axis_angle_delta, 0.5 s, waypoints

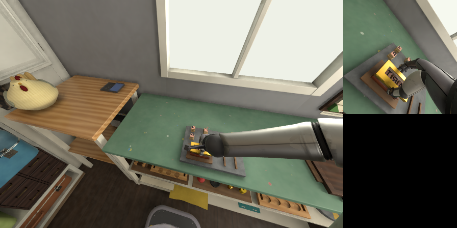R 413 -54 77, -8 4 -100, 100 0 -8, 46, tips 12 9 104, 20 68 105, 6 68 105, -9 36 47. Base. Camera 129 18 574, 67 17 -72, 25 -97 0

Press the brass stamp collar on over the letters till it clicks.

position: 0.0 0.0 -0.6; rotation: 0.04 0.02 -1.00 2.0; gripper: 3.2; thumb: 0.1 2.2 -0.4; index: -0.1 -1.1 -0.1; middle: 0.0 -1.2 -0.3; ring: 0.0 0.0 0.0
